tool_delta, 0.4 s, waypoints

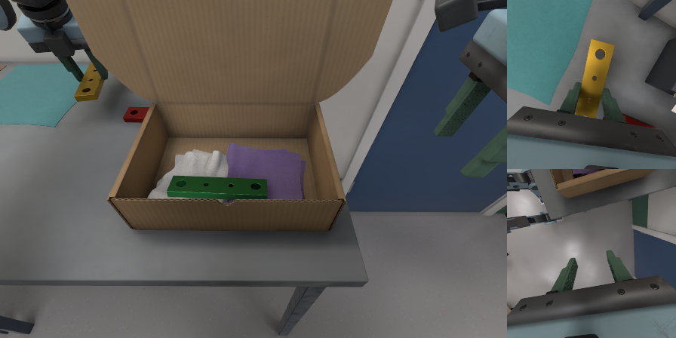R 238 199 202, -1 100 0, 1 0 100, 54. L -351 277 502, -5 97 22, 98 0 19, 39. Base. Head 0 50. Camera 348, 0 77 64, 100 0 0

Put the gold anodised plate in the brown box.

R501500500500500500500 L395466422493500529490 B500500500
